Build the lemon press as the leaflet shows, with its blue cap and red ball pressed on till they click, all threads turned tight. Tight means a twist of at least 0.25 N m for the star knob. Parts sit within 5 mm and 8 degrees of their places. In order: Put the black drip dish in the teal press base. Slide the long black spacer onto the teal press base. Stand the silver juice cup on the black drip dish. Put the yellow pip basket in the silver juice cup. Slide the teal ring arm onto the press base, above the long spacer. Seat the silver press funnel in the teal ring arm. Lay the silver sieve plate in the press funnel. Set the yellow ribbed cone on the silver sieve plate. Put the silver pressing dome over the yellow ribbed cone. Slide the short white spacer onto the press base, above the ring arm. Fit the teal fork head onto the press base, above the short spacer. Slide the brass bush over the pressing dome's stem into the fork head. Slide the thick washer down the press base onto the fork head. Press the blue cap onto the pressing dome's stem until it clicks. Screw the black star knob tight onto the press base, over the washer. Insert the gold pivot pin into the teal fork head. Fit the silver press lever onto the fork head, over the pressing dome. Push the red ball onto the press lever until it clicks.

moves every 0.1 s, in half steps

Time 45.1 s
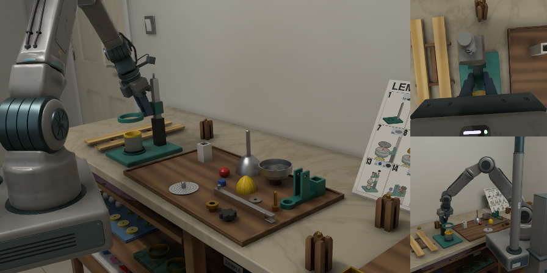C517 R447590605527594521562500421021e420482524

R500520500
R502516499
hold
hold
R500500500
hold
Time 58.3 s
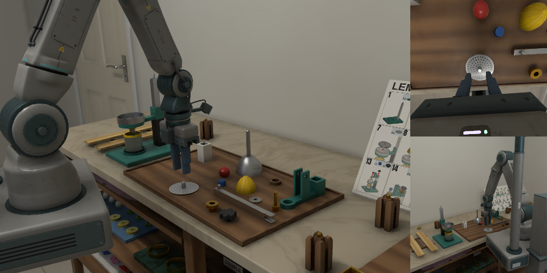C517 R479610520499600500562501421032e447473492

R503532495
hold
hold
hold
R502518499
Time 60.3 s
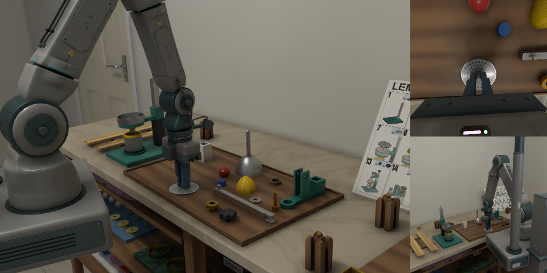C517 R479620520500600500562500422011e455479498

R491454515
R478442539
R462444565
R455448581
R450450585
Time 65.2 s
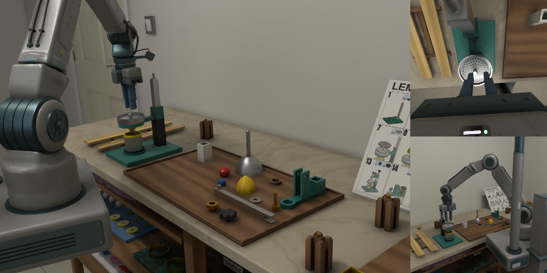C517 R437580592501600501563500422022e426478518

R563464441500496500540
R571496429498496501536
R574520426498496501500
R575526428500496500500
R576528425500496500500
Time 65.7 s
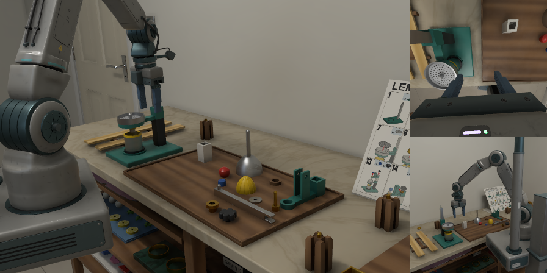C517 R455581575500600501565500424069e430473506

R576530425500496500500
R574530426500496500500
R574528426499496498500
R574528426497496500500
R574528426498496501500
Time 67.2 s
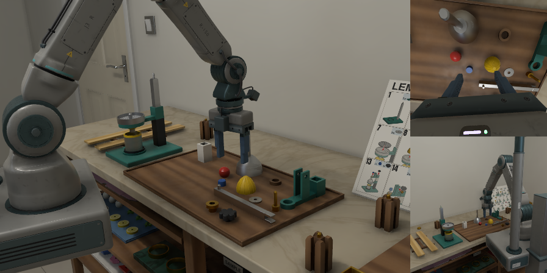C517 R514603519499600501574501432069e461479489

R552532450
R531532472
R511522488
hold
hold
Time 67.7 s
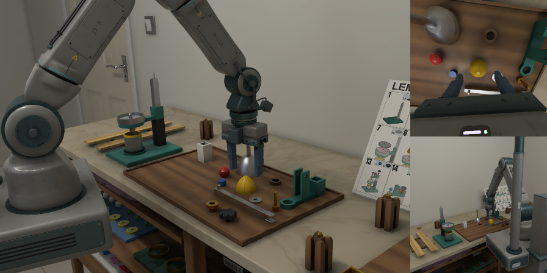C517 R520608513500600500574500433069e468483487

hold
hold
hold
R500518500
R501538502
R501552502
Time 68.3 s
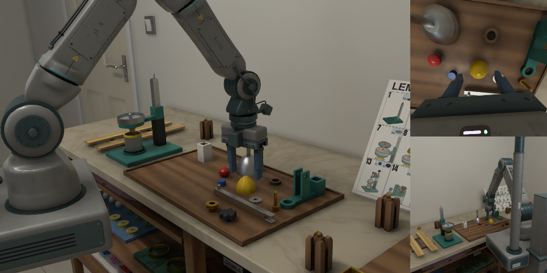C517 R520612513500600500574500433069e470485488

R500550500
R499538498
R500526500
R500514500
hold
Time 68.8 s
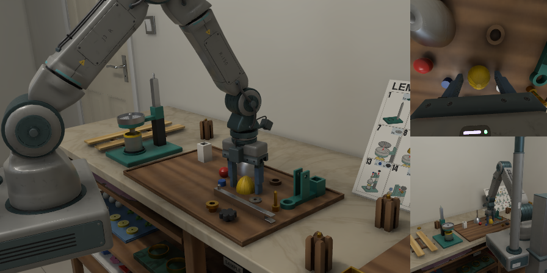C517 R520621513500600500574500433069e474490490

hold
R502498499500498500475
hold
R500500500500500500500
hold
hold
R500500500500500500494
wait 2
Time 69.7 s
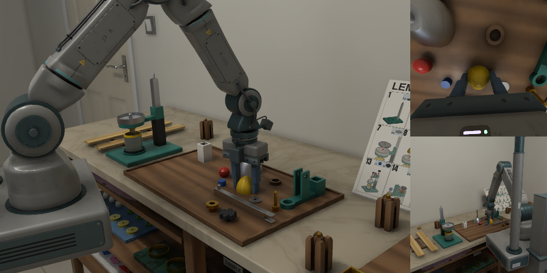C517 R520621513500600500575500433048e474490490

R494476505
R486454514
R464444535500502500500
R442454555500504500500
R429460571500504500500
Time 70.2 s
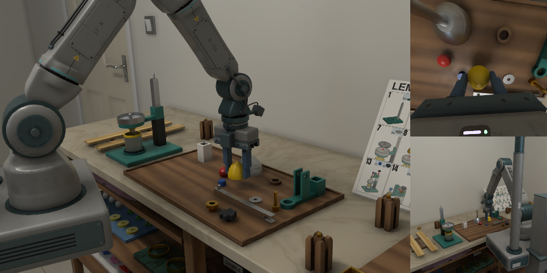C517 R513611520500600500574500432048e466483492

R424462575500504500500
R423462573501504502500
R423464573501506502500
R424464575
R424464575500504500500
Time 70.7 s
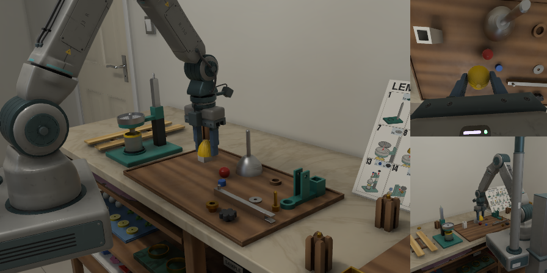C517 R493602539500600501571500429048e451477498

R424464575500504500500
R425462572500504500500
R425462572500504500500
R425462572500504500500
R424464575501504502500
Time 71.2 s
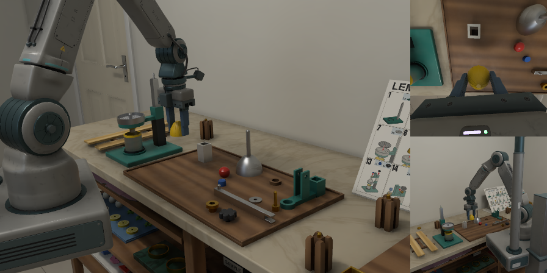C517 R475593555501600500568500427048e439473503

R424464575501504502500
R424464575500504500500
R426464574500504500500
R426464574500506500500
R426464574
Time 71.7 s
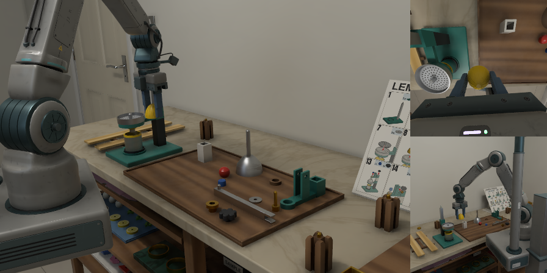C517 R454583576501600500565500424048e430474508

R423464573503504500500
R425468572503504500500
R434488565500504500500
R446512554500504500500
R468534534
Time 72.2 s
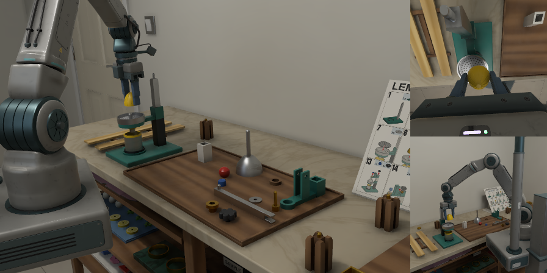C517 R436578594501600500562500422048e424477517

R487540513
R498528501
hold
hold
hold
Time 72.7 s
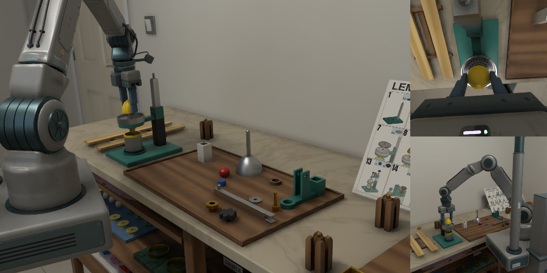C517 R434584595501600501562500422048e424480520

R500500500
R500504500
R499508498
R499510498
R500510500
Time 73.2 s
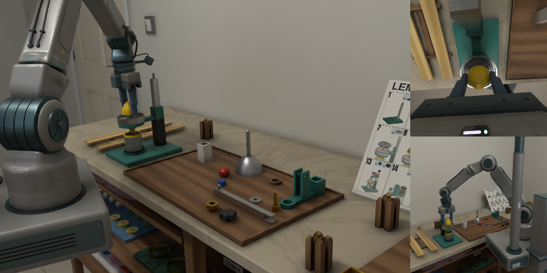C517 R434586595501600501562500422048e425480520

R500512500
R500512500
R500512500
R502512499
R502512499
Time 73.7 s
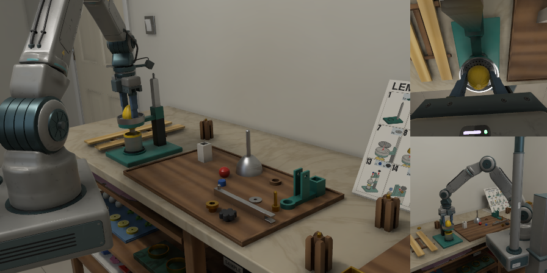C517 R434589595501600501562500422048e425481522

R500510500
R500506500
hold
hold
R500500500500500500510
R500500500500500500506
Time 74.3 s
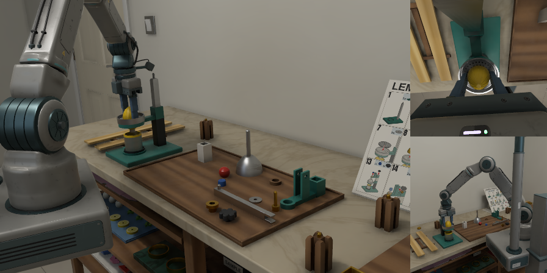C517 R434590595501600501562500422048e425481522

hold
hold
hold
hold
R502474499
R507448496
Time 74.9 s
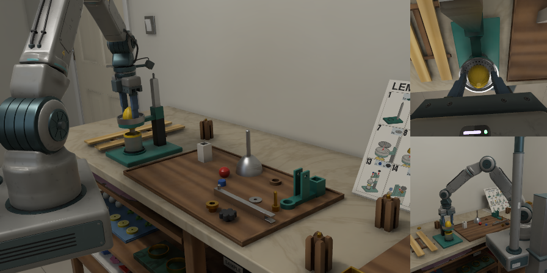C517 R434587595501600501562500422054e425481522

R524426485
R542424473500500500478
R566444461
R584470451
R593492447498500501500
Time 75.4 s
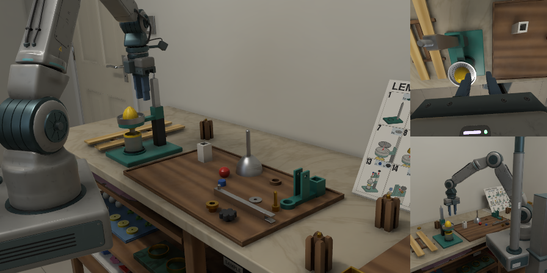C517 R447574588501600501562500422032e428475511

R595500445
R593504447
R593506447
R595504445
R595504445
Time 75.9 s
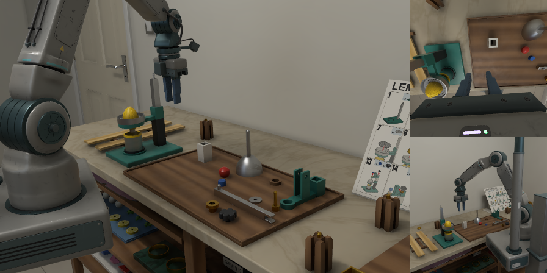C517 R474574573500600501562501422032e436474505

R595504445
R593506447
R593504447498500501500
R593504447
R595504445
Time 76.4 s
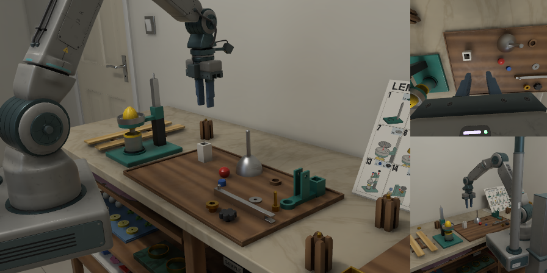C517 R498575560499600500562501422032e445476502

R593504447
R593504447e539516497
R591508446
R578526454
R565544462
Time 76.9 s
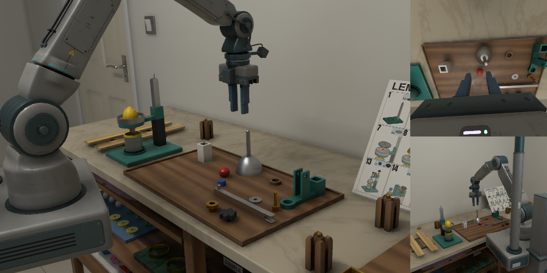C517 R521579547499600501562501422032e456480500

R539550478
R516546492
R502530499
hold
hold
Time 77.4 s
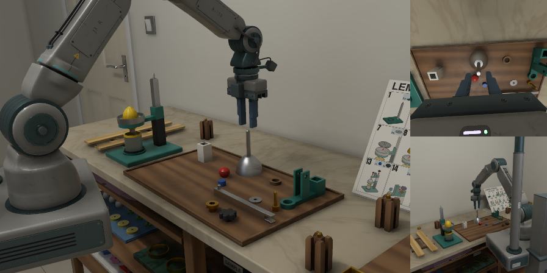C517 R524587545500600500562501422032e462484502

hold
R500514500
R500530500
R500538500
R500534500
R500526500
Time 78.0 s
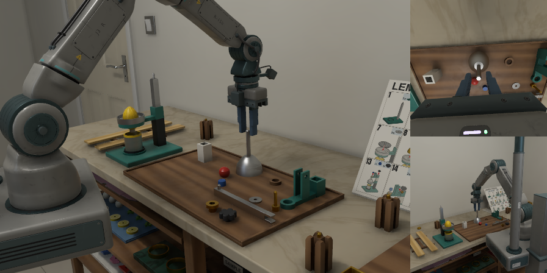C517 R524594545499600500562501422032e464487503

R500518500
R500510500
hold
hold
R500498500500500500474
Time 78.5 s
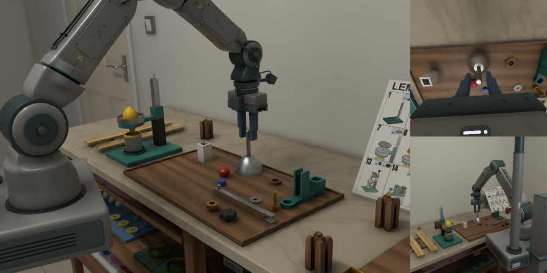C517 R524596545500600500562501422032e465488504

hold
hold
hold
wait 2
R496476501
R488452507
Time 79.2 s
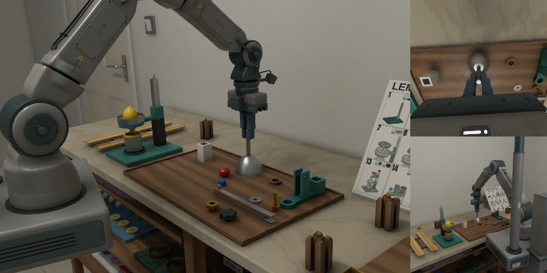C517 R524595545499600500562501422011e464487503

R467434519
R446432532
R429430540
R425432541
R423434542
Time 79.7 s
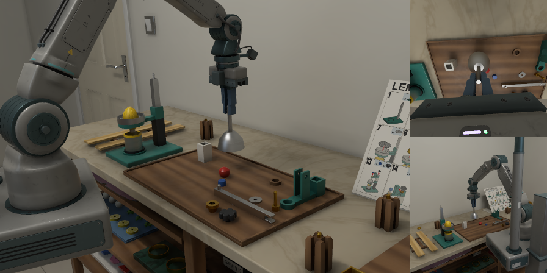C517 R510578553500600500562500422011e452478502

R425434544
R425434544
R425436544
R422440546
R419444546
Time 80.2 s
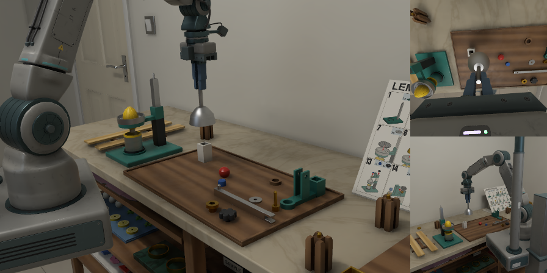C517 R491562564500600500562500422011e439472500

R414450547502500499500
R413456548
R410464551
R411472552
R409478554
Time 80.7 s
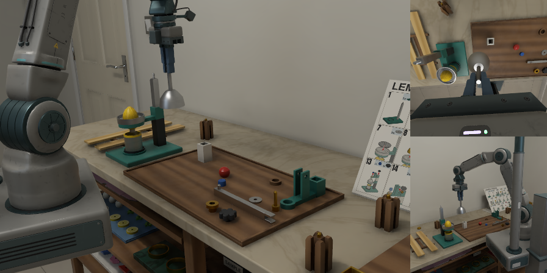C517 R468551577500600501562500422011e430470500

R407484553
R407488553
R407492553
R411500550
R419512546
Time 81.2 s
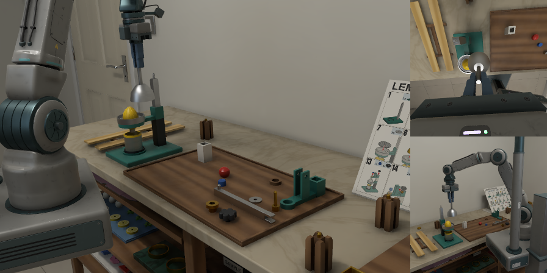C517 R444549590500600501562500422011e425471506

R438534535
R459550523
R482554510
R493544504
R500524500
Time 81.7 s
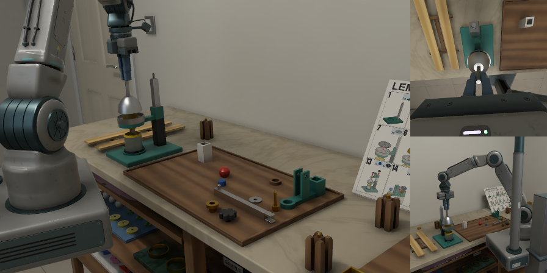C517 R434560595500600501562500422011e423474512

R500508500
hold
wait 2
R500500497
R500504497
R500508497
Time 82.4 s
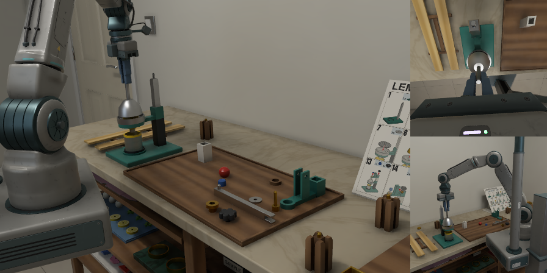C517 R434562595500600501562500422011e423474512

R500510500
R500510500
R500510500
R500510500
R500510500
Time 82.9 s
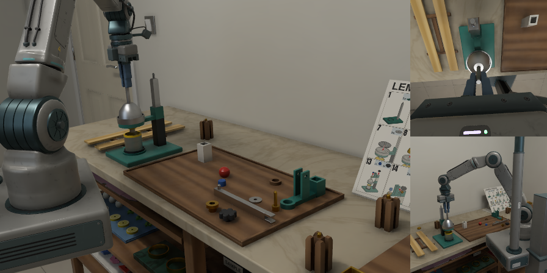C517 R434565595500600501562500422011e424475513

hold
hold
hold
hold
R502502499500500500511
hold
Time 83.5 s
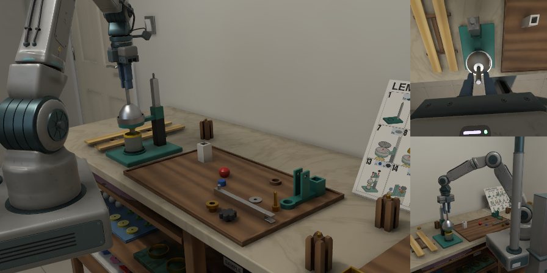C517 R434566595500600501562500422022e424475513

hold
hold
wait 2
R500474500
R504446499
R516422492503500497500
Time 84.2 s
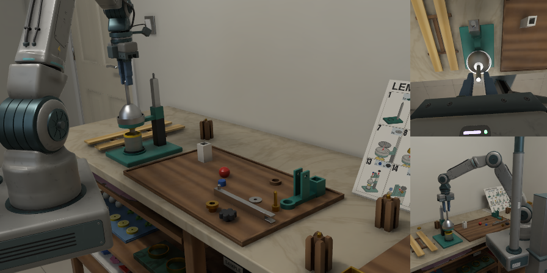C517 R434561595500600501562500422022e423474512

R533420486503500495530
R559458477504500492500
R578510469507500489500
R586552466508502491500
R580566468508502491500
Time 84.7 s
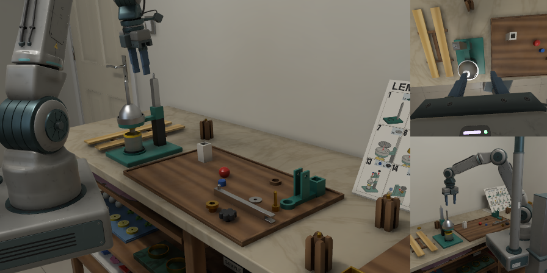C517 R450555590507600506562500421052e425471504

R577572471507502489500
R577572471508502488500
R576570469508500488500
R577570468508500491500
R577572471508500491500
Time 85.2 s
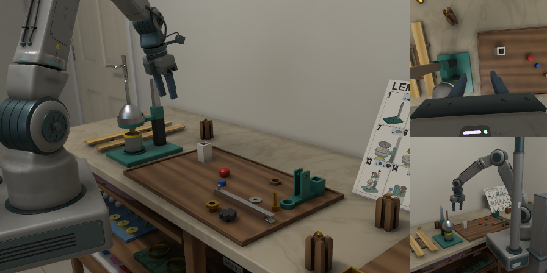C517 R469574582516598513561500421052e430472505

R577572471507502489500
R577570471507502489500
R574570470507502489500
R568574473508502491500
R555574478506500492500
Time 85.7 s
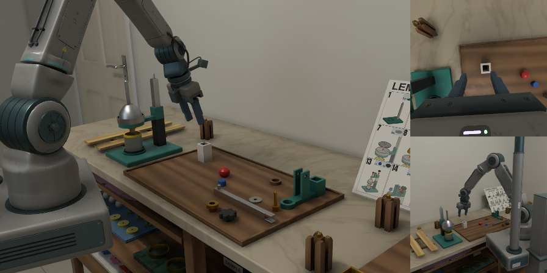C517 R489593575525595519560500420052e439477510

R534564488503500495500
R515552493
R503528497
R502510499
hold
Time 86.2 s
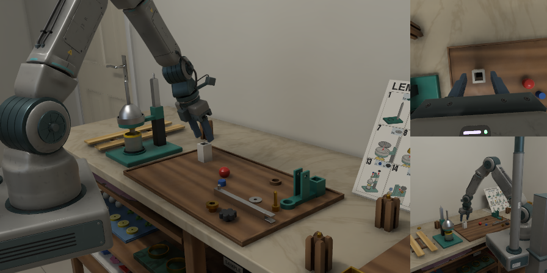C517 R494604573527594520560500420052e443482515

hold
R500514500
R500528500
R500538500
R498536501
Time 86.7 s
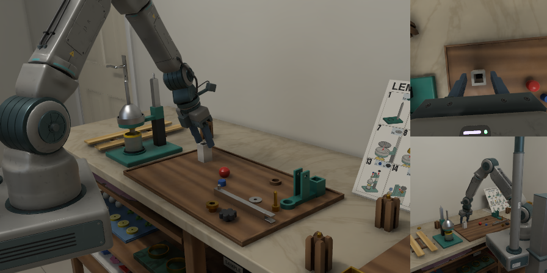C517 R494609573527594520560500420052e444484518

R500526500
R500518500
hold
hold
hold
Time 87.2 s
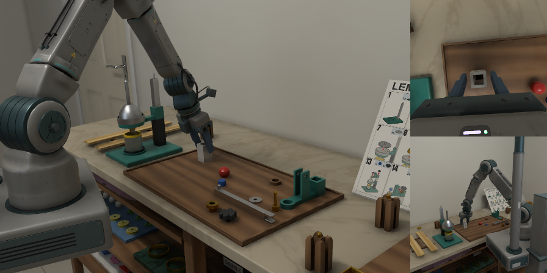C517 R494613573527594520560500420052e445486520

R499500498500500500471
hold
R500500500
hold
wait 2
R497474503500500500490
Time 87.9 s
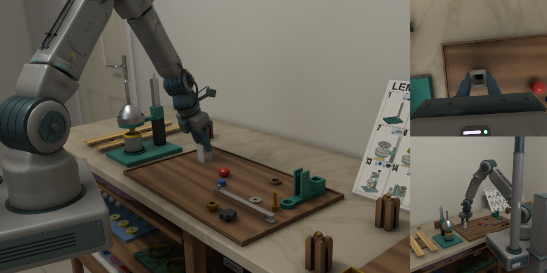C517 R494613573527594520560500420031e445486520

R492446506
R480422519
R467414532
R457410543
R453408547500498500500
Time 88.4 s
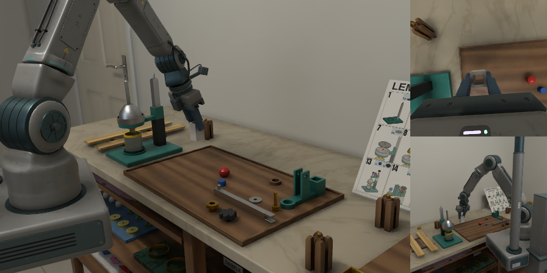C517 R487594579527594520560500420031e437478513

R453406547
R453408547
R453408547
R453408547
R456408547500498500500
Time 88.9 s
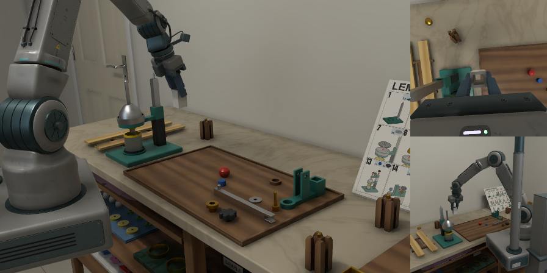C517 R475570591527594520561500420031e428473508

R456408547
R453408547
R453408547
R453408549
R453420549
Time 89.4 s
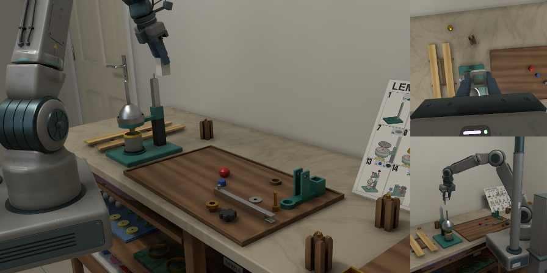C517 R463546603526594521561500421031e423472508

R456470547500498500500
R459524541
R475554526
R489554509
R499532498
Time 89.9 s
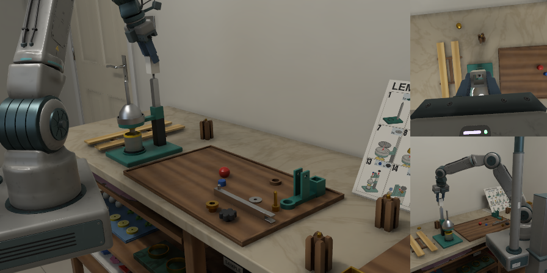C517 R454548612526594520562500422031e421476515

R502512499
hold
hold
hold
R499502498
R500506500
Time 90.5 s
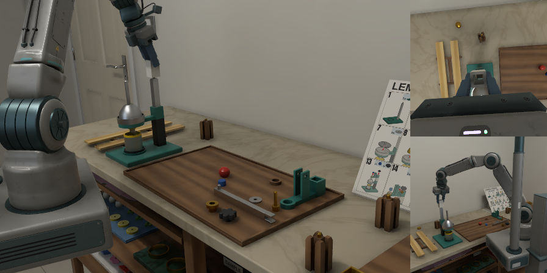C517 R454551611526594521562500422031e422476515

R500508500
R502510499
R499512498
R499512498
R500512500
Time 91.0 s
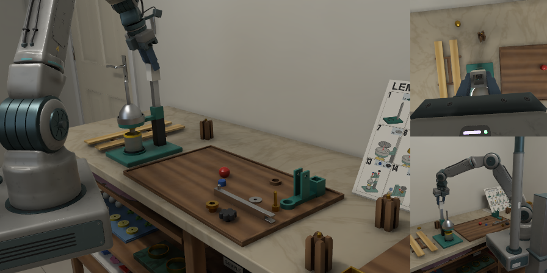C517 R454554611526594521562500422031e422476516

R500510500
R500508500
hold
hold
R500504500
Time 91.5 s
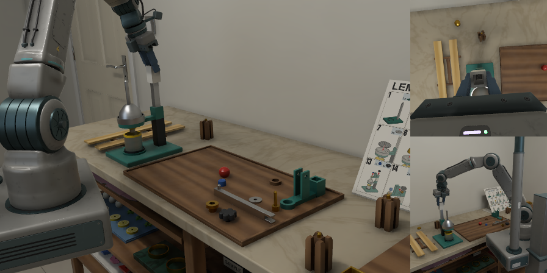C517 R454556611526594521562500422031e422476516

R500526500
R500550500
R500570500
R500574500
R500564500
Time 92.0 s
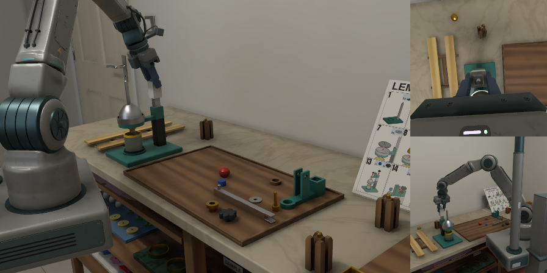C517 R455570611526594521562500422031e422479520

R500548500
R500530500
R500520500
R500510500
hold
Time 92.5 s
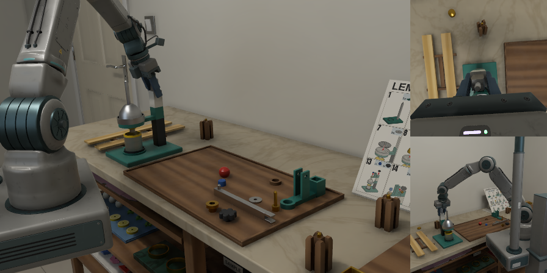C517 R454576611527594521562500421031e422481523

hold
R500502500500500500511
hold
hold
hold
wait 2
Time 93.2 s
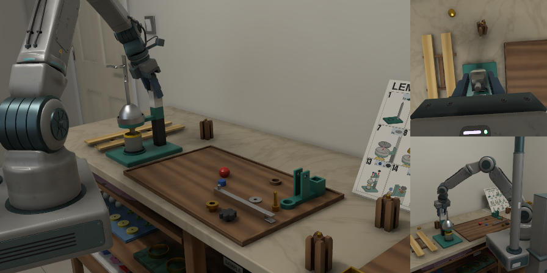C517 R454577611527594521562500421042e422481523

R500472500
R500440497
R500410497
R502396496
R511392488498500501500
